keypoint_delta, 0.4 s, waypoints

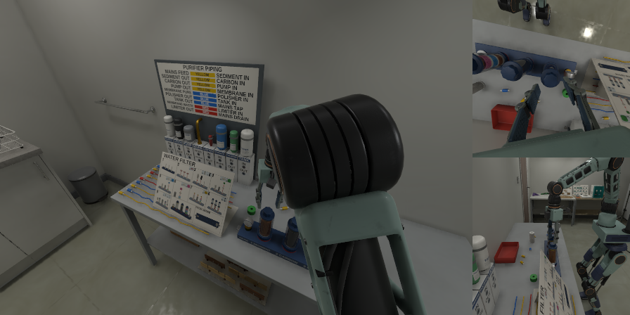R 123 508 465, 0 100 1, -100 0 0, 58. Base. Camera 741, 0 55 84, 100 0 0

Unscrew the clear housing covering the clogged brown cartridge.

R501536498 B500500500
